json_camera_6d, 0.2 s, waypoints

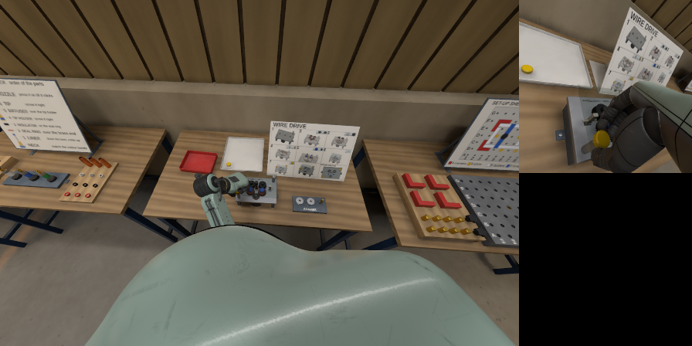R -106 86 836, 0 56 83, 70 -59 40, 27, tips 19 32 148, 30 80 150, 8 76 148, -13 49 80. Base. Head -26 56. Camera 888, 0 -56 -83
{"arm": {"position": [-0.106, 0.086, 0.836], "rotation": [-0.714, -0.581, 0.391, 0.700, -0.593, 0.397], "gripper": 0.027, "thumb": [0.019, 0.032, 0.148], "index": [0.030, 0.080, 0.150], "middle": [0.008, 0.076, 0.148], "ring": [-0.013, 0.049, 0.080]}, "base": [0.000, 0.000, 0.000], "head": [-0.458, 0.979]}

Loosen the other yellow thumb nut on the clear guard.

{"arm": {"position": [-0.106, 0.086, 0.836], "rotation": [-0.714, -0.581, 0.392, 0.701, -0.593, 0.397], "gripper": 0.027, "thumb": [0.019, 0.032, 0.149], "index": [0.030, 0.080, 0.150], "middle": [0.008, 0.076, 0.148], "ring": [-0.013, 0.049, 0.080]}, "base": [0.000, 0.000, 0.000], "head": [-0.455, 0.979]}
